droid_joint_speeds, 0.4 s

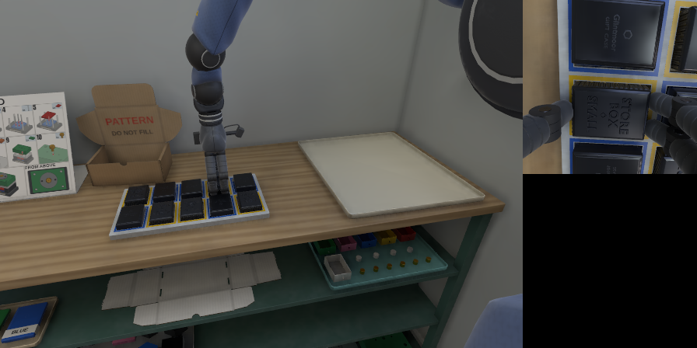R joints 0 122 -62 109 -24 15 12, 285 -866 38, 0 0 -100, 4 100 0, 72, tips 0 -48 176, 15 47 178, -15 47 178. Torso joints 735. Base. Camera 337 -80 498, -20 -85 -49, -97 24 -2

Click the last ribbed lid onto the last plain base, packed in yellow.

[0.01, 0.02, 0.00, 0.01, 0.00, 0.02, 0.00, 0.47, 0.000, -0.028, 0.003, 0.000, 0.025, 0.001, 0.000, 0.025, 0.001, 0.000, 0.000, 0.000, 0.000]
